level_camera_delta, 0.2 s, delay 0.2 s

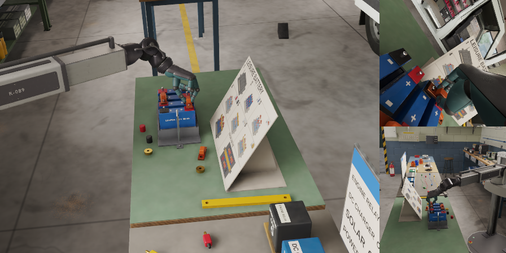R -48 810 1466, 12 95 -30, 99 -9 12, 10, tips 12 34 121, 23 59 122, 5 59 123, -8 29 64, -17 31 56. Base. Camera 949, -3 54 84, 100 5 0

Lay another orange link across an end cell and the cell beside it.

R502502500500500501490t506524490i499489497m501487495r500501499l500500501 B500500500
